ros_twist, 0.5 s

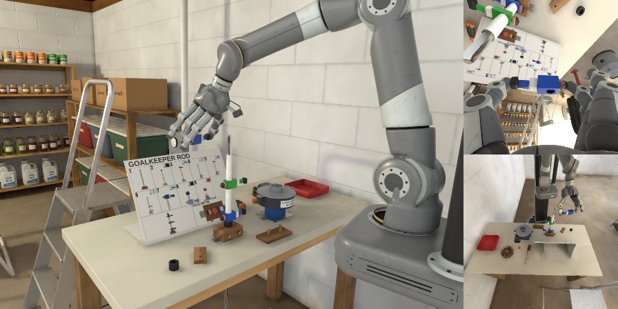R 661 61 372, 45 6 -89, -9 100 3, 107, tips 0 -68 176, 30 95 176, 0 62 178, -30 95 176. Base. Camera -67 818 546, 60 -77 -22, -78 -62 2

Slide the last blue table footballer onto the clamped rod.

twist: {linear: {x: -0.091, y: -0.180, z: 0.090}, angular: {x: -0.01, y: 0.00, z: -0.52}}
gripper: {position: 0.092}
thumb: {thumb_x: 0.000, thumb_y: 0.000, thumb_z: 0.000}
index: {index_x: 0.000, index_y: 0.000, index_z: 0.000}
middle: {middle_x: 0.000, middle_y: 0.000, middle_z: 0.000}
ring: {ring_x: 0.000, ring_y: 0.000, ring_z: 0.000}
cmd_vel: {linear: {x: 0.000, y: 0.000}, angular: {z: 0.000}}
